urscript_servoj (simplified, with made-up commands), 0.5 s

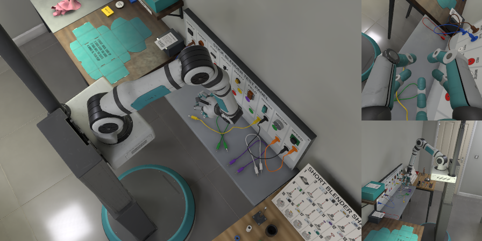R joints 28 59 107 -124 -56 124, 481 -30 246, 6 75 -66, 93 -28 -24, 44, tips 0 -30 146, 29 -10 146, 17 24 147, -18 24 147, -29 -9 147. Torso joints 956. Base. Camera -69 -649 1692, 25 38 -89, 75 -66 -7
servoj([0.4945, 1.0234, 1.8666, -2.1572, -0.9757, 2.1687])
rq_move(184)
set_thumb([0.000, -0.030, 0.146])
set_index([0.029, -0.010, 0.146])
set_middle([0.017, 0.024, 0.147])
set_ring([-0.018, 0.024, 0.147])
set_little([-0.029, -0.009, 0.147])
set_torso([0.956])
set_base([0.000, 0.000, 0.0000])

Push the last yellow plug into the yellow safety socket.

servoj([0.3585, 1.2593, 1.6067, -2.3759, -0.9716, 2.1492])
set_thumb([0.000, -0.029, 0.146])
set_index([0.030, -0.010, 0.147])
set_middle([0.018, 0.024, 0.147])
set_ring([-0.018, 0.025, 0.147])
set_little([-0.028, -0.010, 0.147])
set_base([0.000, 0.000, 0.0002])
